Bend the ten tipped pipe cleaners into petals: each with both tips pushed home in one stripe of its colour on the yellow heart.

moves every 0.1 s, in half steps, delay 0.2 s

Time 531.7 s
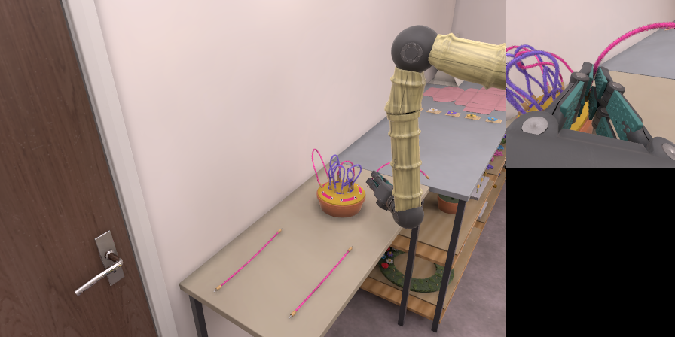C528 R594679548485503599584553511007e597558501

R481516545e510512521
R488514530e509512517
R493510513
R496506501
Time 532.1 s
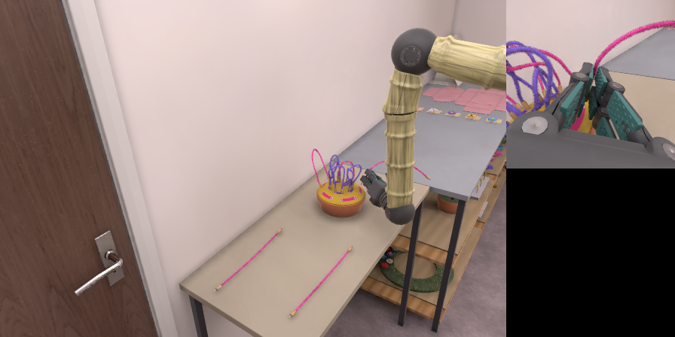C528 R590682558486502599584553511007e599560504

R496504499
R496506499
R494508497
R494510497
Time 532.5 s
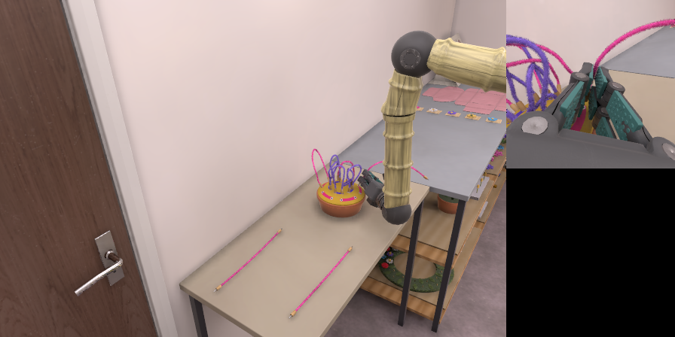C528 R589684559485503599584553511007e598562504

R491512497497498500500
hold
hold
R496506499
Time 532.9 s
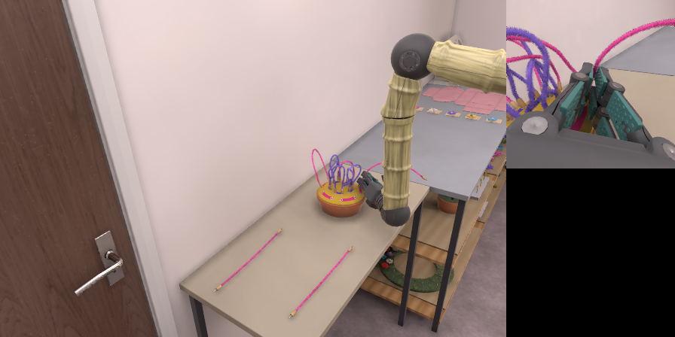C528 R588685559485503599584553511007e598563503

R493510499
R489518497496498499500
R484524496493496499500
R483528495
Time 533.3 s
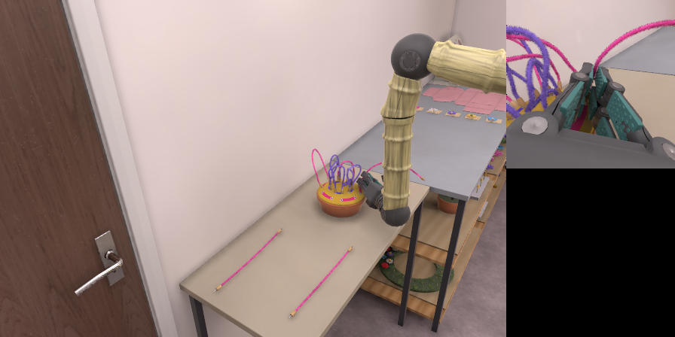C528 R588685559485503599584553511007e598563503

R486524495
R487524496493496499500
hold
hold
